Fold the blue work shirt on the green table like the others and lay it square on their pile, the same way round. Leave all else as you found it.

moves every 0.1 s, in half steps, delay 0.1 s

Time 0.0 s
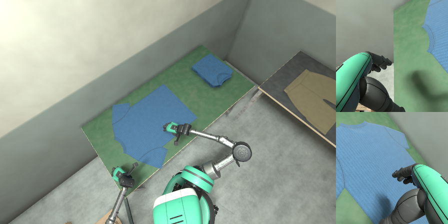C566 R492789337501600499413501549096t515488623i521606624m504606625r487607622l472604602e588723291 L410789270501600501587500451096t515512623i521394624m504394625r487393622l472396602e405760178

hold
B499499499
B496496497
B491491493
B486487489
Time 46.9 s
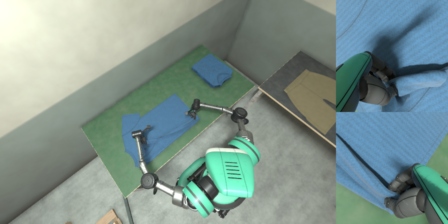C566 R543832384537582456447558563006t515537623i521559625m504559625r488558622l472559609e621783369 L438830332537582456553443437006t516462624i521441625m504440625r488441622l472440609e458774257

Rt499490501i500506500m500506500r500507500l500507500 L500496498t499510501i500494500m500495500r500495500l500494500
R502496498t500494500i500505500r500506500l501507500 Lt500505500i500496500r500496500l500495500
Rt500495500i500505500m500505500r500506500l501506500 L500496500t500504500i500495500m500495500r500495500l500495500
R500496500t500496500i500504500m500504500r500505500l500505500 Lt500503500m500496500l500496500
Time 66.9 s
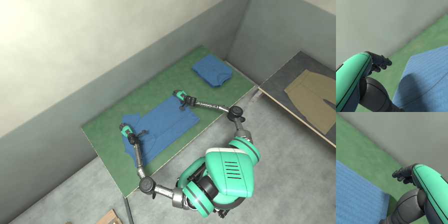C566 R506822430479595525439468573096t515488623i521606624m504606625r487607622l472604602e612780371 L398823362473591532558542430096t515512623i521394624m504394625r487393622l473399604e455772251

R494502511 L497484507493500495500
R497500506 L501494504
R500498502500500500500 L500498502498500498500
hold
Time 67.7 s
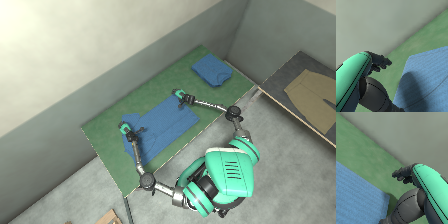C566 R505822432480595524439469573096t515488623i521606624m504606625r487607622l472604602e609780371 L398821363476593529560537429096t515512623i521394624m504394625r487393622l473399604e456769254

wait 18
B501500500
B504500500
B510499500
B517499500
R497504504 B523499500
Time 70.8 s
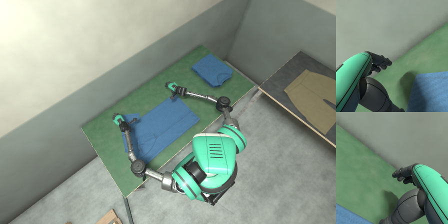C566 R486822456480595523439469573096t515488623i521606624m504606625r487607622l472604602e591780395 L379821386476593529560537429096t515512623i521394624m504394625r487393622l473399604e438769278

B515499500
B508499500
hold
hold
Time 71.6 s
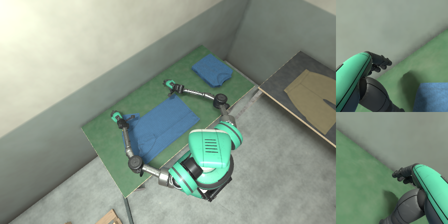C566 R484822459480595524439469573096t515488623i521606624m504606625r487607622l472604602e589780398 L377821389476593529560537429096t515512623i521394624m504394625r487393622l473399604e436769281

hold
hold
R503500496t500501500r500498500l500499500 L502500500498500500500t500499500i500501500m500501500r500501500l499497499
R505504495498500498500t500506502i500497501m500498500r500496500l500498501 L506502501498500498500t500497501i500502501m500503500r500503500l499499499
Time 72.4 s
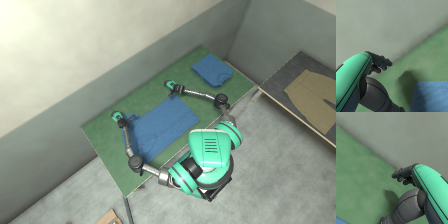C566 R487823457482596521438473574094t515495625i521603625m504605625r487602622l472602604e591780398 L379822390479594526561533428095t515508624i521399625m504397625r487397622l472398603e436769283

R516512481493500495500i500496500m500495500r500496500l500497501 L518512503491500494500t500497500i500504500m500505500r500504500
R518512483493500495500i500497500m500495500r500496500l500496502 L518510501491500492500t500497500m500505500r500505500l501504502
R518512483493500495500i500495500m500495500r500496500l500499501 L516510501493500493500t500499499i500502499m500505500r500504500l501502501
R518514481493500495500t500501499m500495500r500496500l501496502 L516510503493500493500t500497500i500503500m500505500r500505500l500502501
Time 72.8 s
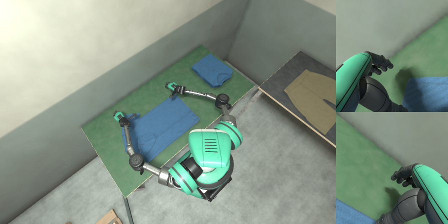C566 R490826453486598517437478575085t515498625i521597626m504598625r488597622l472598606e594780398 L383825390484597519562525426084t515502625i521403626m504402625r487403622l472403606e437769285

R518512481493500495500t500503500i500496500m500495500r500496500 L516512503491500494500t500496500i500504500m500505500r500504500
R518512483493500495500t500506500i500496500m500495500r500496500l500495502 L516510503491500494500t500495500i500505500m500505500r500505500l500503501
R518512483493500493500t500504500i500496500m500495500r500496500l500496502 L518510503491500492500m500505500r500505500l500504502
R518512483493500493500t500505500i500496500m500495500r500496500l500496501 L518510503491500492500t500496500i500504500m500505500r500505500l500504502
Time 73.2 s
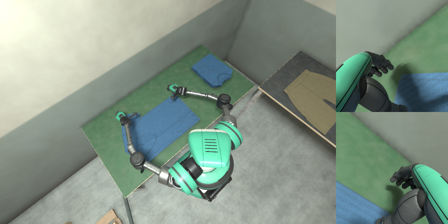C566 R494829449490599512437485576074t515502625i521590626m504591625r488592622l472593608e596780398 L387828391489598513563518425073t515497625i521409625m504408625r487409622l472406607e439769288

R518512481493500495500t500508500i500496500m500495500r500496500l500495501 L516512501491500494500t500496500i500505500m500505500r500504500l500506502
R518512483493500495500t500506500i500496500m500495500r500496500l500496500 L516510503493500495500t500496500m500505500r500505500l501506501
R515510485493500495500t500503500i500496500m500495500r500496500l499499499 L514508503493500495500t500496500i500505500m500505500l500504500
R513508486t500503500i500496500m500495500r500495500l499502499 L512508502495500495500t500496500i500505500m500505500r500503500l499500499
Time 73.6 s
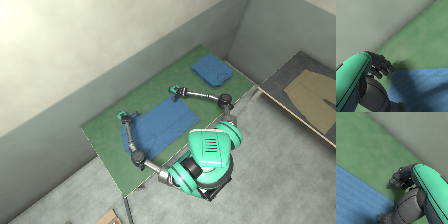C566 R498832445495600507436491576061t515509625i521585626m504585625r488587622l473583611e599780398 L391830391494600508564510424063t515492625i521414625m504414625r487415622l473416611e440770291

R510506490496500497500i500496500m500495500r500495500l499503498 L508506502496500497500t500499500i500501500m500501500l499499498
R505504493t500503500i500496500r500495500l499503498 L506504501496500497500t501490500i500505500m500503500l499498498
R503502496t500503500r500497500l499503498 Lt500499500i500501500m500501500l500497498
Rt500505500i500497500m500498500l499500498 Lt500491499i500506499m500503499l500499499
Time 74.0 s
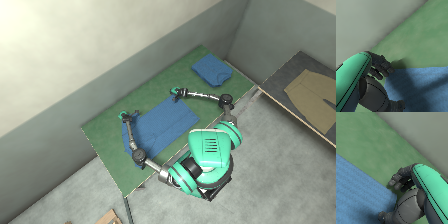C566 R500833443496600505436494577053t515512625i521580626m504580625r488580622l473582611e600780397 L392832391496600504564506423052t515486625i521419626m504418625r487417622l473416609e441770293

Rt500501500i500499500m500499500l499505498 Lt500503500i500499500m500499500
Rt500501500m500501500l501495499 Lt500503500m500499500
Rm500501500l500499499 Lt500505500
R498506502 L500508500t500503500i500498500m500499500r500499500l500498500
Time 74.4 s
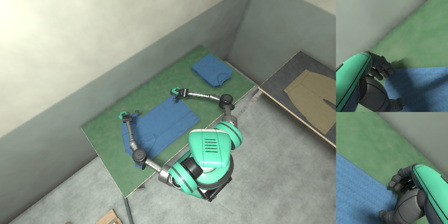C566 R500834443496600505436494577050t515514625i521579626m504579625r488580622l473581610e600780397 L392832391496600504564506423053t515487624i521419625m504418625r487417622l473416609e441770293

R498516502498500500500 L498516502t500503500i500497500m500498500r500498500
R498522502 L497522504m500498500
R497520504e494500501 L497520504t500502500l500499500
R500514502 L500514502
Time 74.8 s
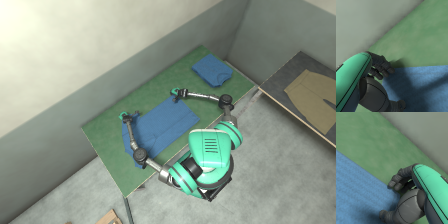C566 R500837443497600504436495577050t515514625i521579626m504579625r488580622l473582609e598781397 L392835392496600504564505423058t515490624i521416625m504416625r487415622l473414609e443773295

R500508500 L500508500
R500506498 L502508500
R500506498 L500508500
R500508500 L500510500
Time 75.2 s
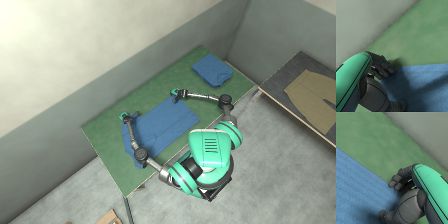C566 R500839443496600504436495577050t515515625i521579626m504579625r488580622l473582609e598781397 L392837392496600504564506423059t514491624i521416625m504416625r487415622l473413609e443773296

R500510500t500499500 L500512498
R500510500
L498512500t502501500
hold
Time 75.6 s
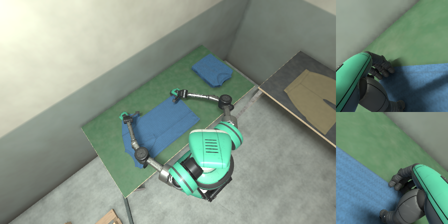C566 R500839443496600504436495577049t515515624i521579626m504579625r488580622l473582609e598781397 L392837392496600504564506423058t514489624i521416625m504416625r487415622l473413609e444774296

L498512500500500500500
Rt501498500 Lt502502501
R500510502500500498500 L498512500500500500500
R500510502496500497500 L498512502496500497500t502502501
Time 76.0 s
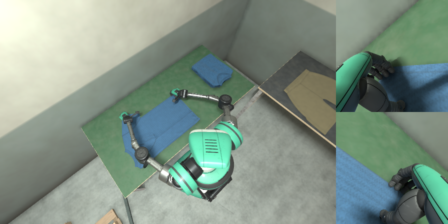C566 R500839443497600503436495577049t515515624i521579626m504579625r488580622l473582609e598781397 L392837392497600504564505423058t514490624i521416625m504416625r487415622l473413609e444774296

R500510500495500495500t500499500r500498500l500498500 L498512502494500497500t502500500i500502500m500501500r500502500l500502500
Rt500504500i500497500m500499500r500494500l500494500 L500512500t501494500i500503500r500506500l500506500
R502508498t501510499i500494499m500497499l500494500 L501510496500500500500t501486499i500507500m500504500
Rt502519497i500490498m500494499r500496500 L501510496t502477496i500512499m500506499r500504500l500504500
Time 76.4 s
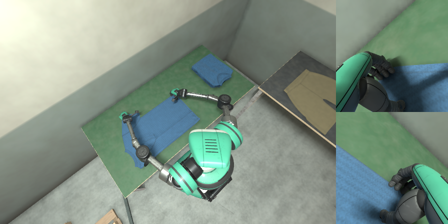C566 R500840443499600501436499577047t515516624i521577626m504579625r488576622l472578609e597781397 L392837392499600501564502423056t514488624i521417625m504417625r487419622l473418609e445774298

R502508500t502525495i500487498m500492499r500497500l500497500 L500510498t502474495i500514498m500509499r500504500l500504500
R502506500m500493499r500496500l500496500 L500510498t502483496i500511498m500509499r500507500l500506500
R502504498t500507499m500494500r500494500l500494500 L501508494500500500500t500495499i500506499m500506500r500507500l500506500
R503504496502500500500t499498501i500498500r500493500l500493500 L503506494t500505502i500500501m500502501r500503500l500503500
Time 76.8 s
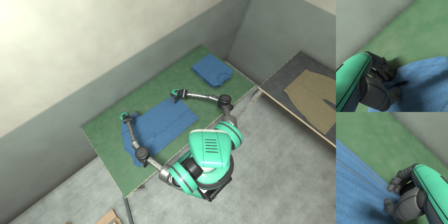C566 R500840443499600501436498577013t517540620i521564623m504570624r488571622l472573609e597781397 L392838392498600502564503423018t516463620i521432623m504427624r487426622l473424609e444774296

R503504496t499495502i500500501 L503506494500500500500t499512503i500496501m500499501r500499500l500500501
R502504498t499493502i500502501r500499500l500499500 L503506494t499516503i500494501m500497501r500497500l500498500
R502504498500500500500t499490503i500504501m500501501r500503500l500503500 L503508494t499512503i500496502m500500501r500499500l500499500
R505504497t499488503i500505501m500502501r500505500l500505500 Lt499511502r500501500l500501500
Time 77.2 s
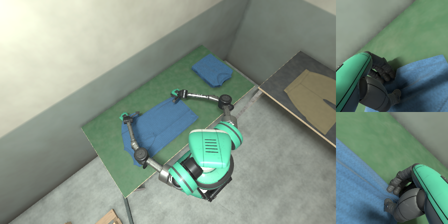C566 R500840442498600502436497577016t516535622i521565624m504568624r488566622l472568609e598781397 L393838391498600503564504423030t515473623i521428625m504427625r487426622l472424609e443773294

Ri500503501m500500501r500502500l500502500 L503510494500500500500t500505502i500501501r500503500l500503500
R502506498500500500500t500492502 Lt500498500i500503499r500506500l500506500
R502508498t500496501i500498500m500498500r500498500l500498500 L501510494t501488498i500508498m500503499r500506500
R503508496t500503500r500494500l500495500 L501510494t502479494i500512497m500506498l500504500e495494495
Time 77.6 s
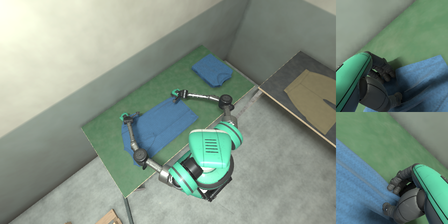C566 R501840442498600503436496577026t515528624i521568625m504568625r488569622l472571609e599781397 L394837390498600503564504423030t515474624i521430625m504428625r487431622l472429609e442773293

R503508496500500500500t501510498i500495499m500498499 L501510496500500502500t502478493i500511497m500507498
R505508497t502517495i500491497m500496498l500496500 L502508498i500508498m500506499r500502500l500503500
Rt502518494i500490497m500495498r500498500 L503506496t501494498i500505499m500504500r500504500l500504500
Rt501510497i500494499m500496499l500498500 Lt500498500i500504500
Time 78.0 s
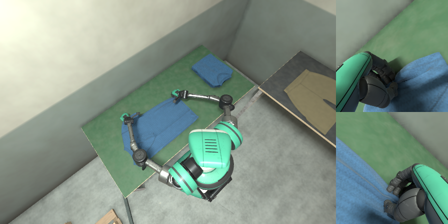C566 R502840441498600503436496577008t516541621i521561623m504565624r488563622l472565609e600782397 L394838390497600504564505423002t516455618i521439623m504436623r488434622l472433609e441772292

Rt500503500i500497500m500498500r500498500 Lt500502502i500502501m500501501r500503500l500503500
Rt500500501i500498500l501498500 Lt500505503i500501501m500500501r500503500l500503500
Rt500498501i500499500m500499500r500498500l501497500 Lt500506503i500500501r500503500l500503500
Rt500496501r500498500 Lt499506503r500503500l500503500
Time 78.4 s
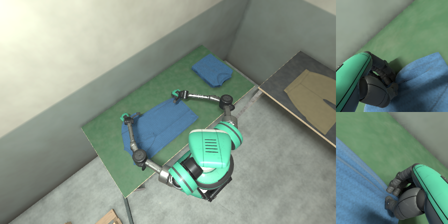C566 R502840441497600503436496577006t516541622i521561624m504564624r488561622l472563609e600782397 L394838390497600504564505423004t516458621i521440624m504437624r488439622l472437609e441772292

Rt499495502i500500501m500499501 Lt499505502i500499501m500500501
Rt499495502i500501501m500500501 Lt499505502r500502500
Rt499495502 Ll500501500
Rm500499500r500498500l500499500 Lr500502500l500501500
Lt500505501m500501500l500501500
Rt500498501 Lt500504501
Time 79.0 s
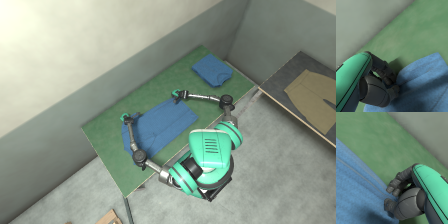C566 R502840441497600503436496577010t516537623i521562625m504563625r488558622l473560609e600781397 L394838389497600504564505423007t516461622i521440625m504438625r488443622l472440609e441772292

Rt500505499i500496499m500498500l500499500 Lt500497499i500503499m500502499
Rt501513495i499491497m500495498 Lt501488496i500507498m500504499
Rt502520492i499487496m500493498 Lt502482492i499511496m500506498
Rm500494498r500499500l500499500 Ll500501500
Lt502485494m500504499r500501500
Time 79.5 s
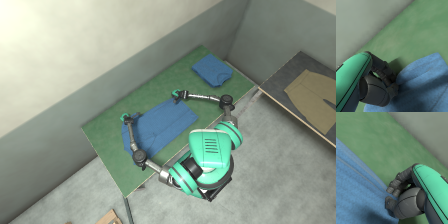C566 R502840441497600503436496577003t516542622i521560625m504560625r488557622l473559609e600782397 L394838389497600504564505423000t515456621i521442624m504441624r488443622l472441609e441772292

Rt502517493i500488496m500494498r500498500l500499500
Rl500499500 L498506498i500510497m500504499l501501500
Rt502518492i499487496l500499500 Lt502484493i500511496m500505498r500501500l501502500
Rm501493498l500499500
R500504500l500499500 Li499512496r500501500l500501500
Ri500486495r500499500l500499500
Rt502519492l500499500
Rr500498500 Lt502483493m501505499r500501500l500501500
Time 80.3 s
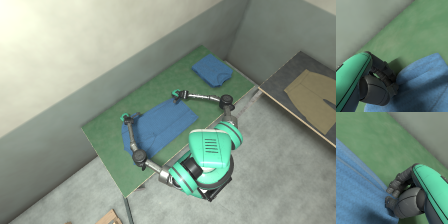C566 R502840441497600503436496577003t516542622i521560625m504559625r488555622l472557609e600781397 L394838389497600504564505423000t516456622i521442625m504443624r488445622l473443609e441772291

R500504500500500500500m500493497l500499500 L498506498
R502500498 L501500496500500500500t502483492
R503494496502500500500 L503492494502500500500t502482492i500513495m500505498r500501500l500501500
R505488495t502520491 L505484493502500502500
R505484493502500502500i499485495 L506478491502500502500
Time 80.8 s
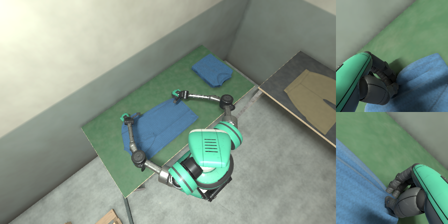C566 R502839440497600504436495577002t516542623i521560625m504559625r488554622l472556609e602781397 L395836388496600505564506423000t516455622i522442625m504444624r488447622l473445609e439771289

R505482493502500502500 L508476491502500502500i498514495m500504498r500501500
R505484495502500502500 L505476493
R505484495504500503500m501493497l500499500 L505478493502500500500l500501500
R505486495 L505480493504500501500
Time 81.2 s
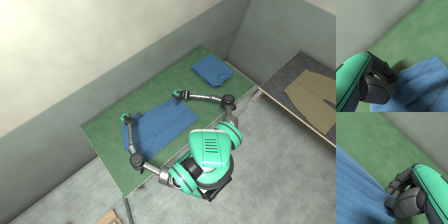C566 R503835439495600506436492576002t516542623i521560626m504559625r488554622l472556609e604780397 L396831387495600506564508423000t515455622i521442625m503445624r488447622l473445609e437768285

R503490494r500499499 L505486495t503483492
Rm500493497 L500494498500500500500
hold
hold
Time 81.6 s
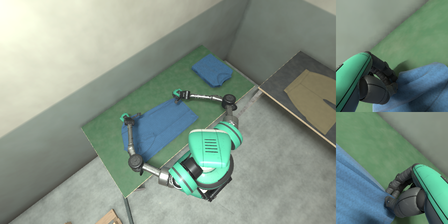C566 R504834438495600506436492576002t516542623i521560626m504558625r488553621l472555609e605780397 L396829386495600507564509424000t515455622i521442625m503445624r488447622l472446609e436767283

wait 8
Li499515495
hold
R502498500 L503494496
R502498498502500500500 L505486495502500502500t503482492m501504498r500501500
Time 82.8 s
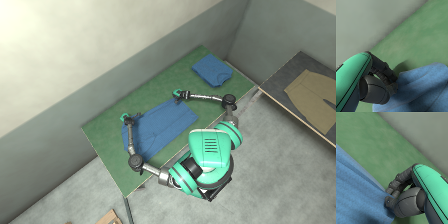C566 R504834439495600506436492576002t516542623i521560626m504558625r488553621l472555609e605780397 L397829386495600507564509423000t515455622i521442626m503445624r488447622l473446609e436767283

R502496498504500503500 L508476491
R503496496 L511470486502500502500l500501500
R505494497504500503500 L514464482504500503500i499516494m500505498
R505494497504500503500 L516462479506500503500e489476463
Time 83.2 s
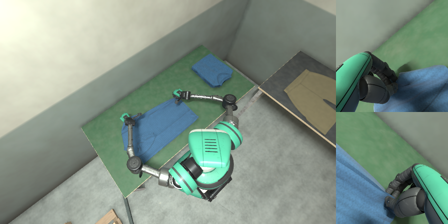C566 R504833438493599508436489576002t516542623i521560626m504558625r488553621l472555609e606780396 L399823384492599509564512424000t515454622i521441626m504445624r488448622l472447609e434764278

R503494494503500505500 L521462476506500503500
R503494494505500505500 L523464474504500503500t503482491m501505498r500501500
R505496495506500503500 L524472472504500503500
R505496495506500503500 L523476474506500503500
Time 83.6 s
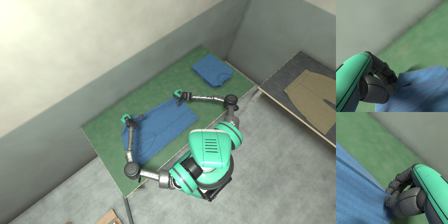C566 R505832437490599512436485576002t516542623i521560626m504558625r488553621l472555609e609779395 L403816378489599513563516424000t515454622i520442626m504445624r488449622l472447609e432761269

R505498495505500505500 L524482472506500503500
R505498493505500505500 L527482468505500505500
R505498493507500505500 L529484467505500505500
R505498495507500505500 L529486465505500505500
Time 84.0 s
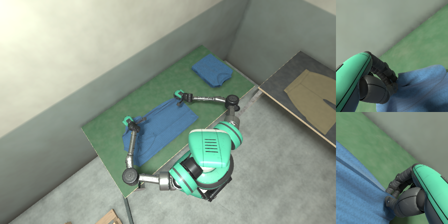C566 R506831436486598516437479575002t516542623i521560626m504558625r488553621l472555609e612779395 L409812372486597517563522425000t515454622i520442626m504445624r488449622l472447609e431760260

R505498495507500505500 L530488463505500505500
R505498493507500505500 L532490463507500503500
R505500493505500505500 L529494467506500503500e501498462
R505500495505500505500 L524496470505500505500e502496468
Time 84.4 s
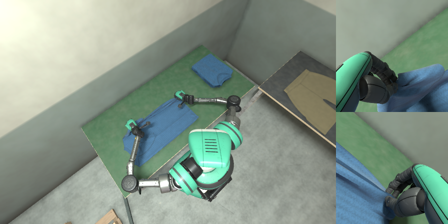C566 R506831435482596521438473574002t516542623i521560626m504559625r488553621l472555609e614780394 L415810364482596522562528427000t515454622i520442626m504445624r488449622l472447609e431760250

R503500496 L521498478
R502498498504500503500 L515500485502502500500
L508502491
L503500496500500500500
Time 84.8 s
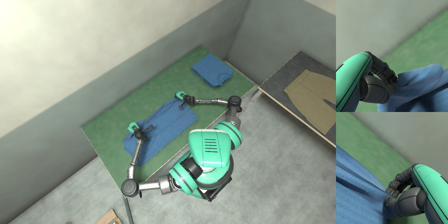C566 R507831435480595523439470573002t516542623i521560626m504559625r488553621l472555609e616780393 L418810360481595524561531427000t515454622i520442626m504445624r488449622l472447609e432761246

hold
hold
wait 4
R497500504 L498500502 B499500500
R495500505 L495500505 B497500500
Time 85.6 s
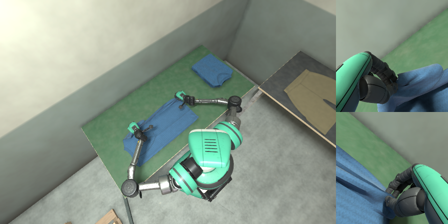C566 R507831435480595523439470573002t516542623i521560626m504559625r488553621l472555609e615780393 L418809360480595524561531427000t515454622i520442626m504445624r488449622l472447609e432761246

R495498507 L493498507 B495500500
R494498509 L492498509 B493500500
R491498513 L491498513 B492500500
R487498514e485496505 L489498514 B491500500
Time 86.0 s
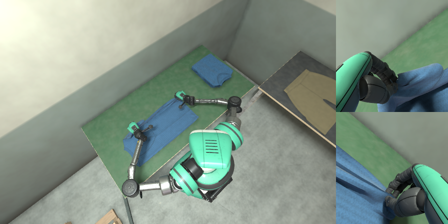C566 R507831435480595523439470573002t516542623i521560626m504559625r488553621l472555609e615781391 L418810360481595524561531427000t515454622i520442626m504445624r488449622l472447609e433761246

R486498518 L487498516 B489500500
R484498517 L484500517 B488500500
R484500517 L484500519 B487500500
R484498521 L482498521 B486500500
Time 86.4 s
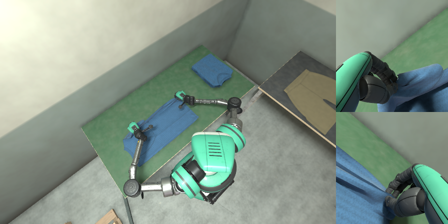C566 R507831435480595523439470573002t516542623i521560626m504559625r488553621l472555609e614781389 L418810360481595524561531427000t515454622i520442626m504445624r488449622l472447609e436760246

R481498523 L481498523 B485500500
R481496525 L481498523 B484500500
R479498524 L481498525 B484500500
R481498523 L479498522 B484500500
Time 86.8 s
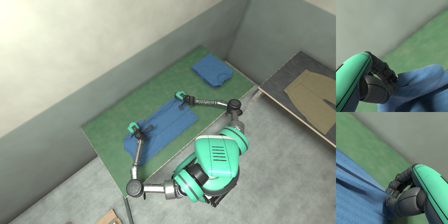C566 R507831435481595523439470573002t516542623i521560626m504559625r488553621l472555609e613782385 L418810361481595524561530427000t515454622i520442626m504445624r488449622l472447609e440761246

R479498524 L479500524 B484500500
R479498524 L479500524 B483500500
R481498525 L479498524 B483500500
R481498523 L481498523e501494525 B484500500
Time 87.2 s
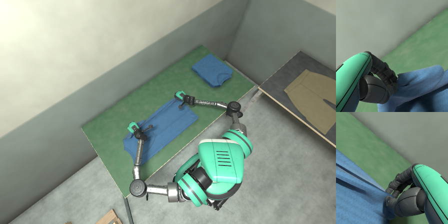C566 R506831435481595523438470573002t516542623i521560626m504559625r488553621l472555609e612783380 L418810361481595524561530427000t515454622i520442626m504445624r488449622l472447609e445761246

R481498523e473496505 L481498523 B485500500
R481500523 L479500522 B486500500
R482498521 L482498521 B487500500
R486502520 L484502517 B487500500
